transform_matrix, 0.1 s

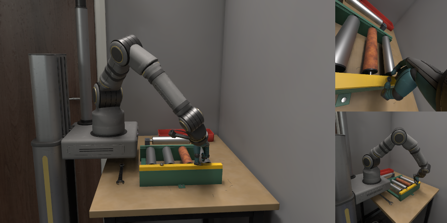R 411 -192 78, 0 0 -100, 63 78 0, 14, tips 14 20 90, 14 58 92, 5 36 62. Base. Camera 207 -1098 465, 9 97 -21, 100 -9 1
matrix: -0.779 0.627 0.002 0.411 0.627 0.779 0.003 -0.192 0.000 0.003 -1.000 0.078; gripper: 0.014; thumb: 0.014 0.020 0.090; index: 0.014 0.058 0.092; middle: 0.005 0.036 0.062
base: 0.000 0.000 0.000

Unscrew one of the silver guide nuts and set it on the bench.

matrix: -0.236 0.972 0.004 0.410 0.972 0.236 0.001 -0.195 0.000 0.004 -1.000 0.077; thumb: 0.014 0.020 0.091; middle: 0.005 0.037 0.062
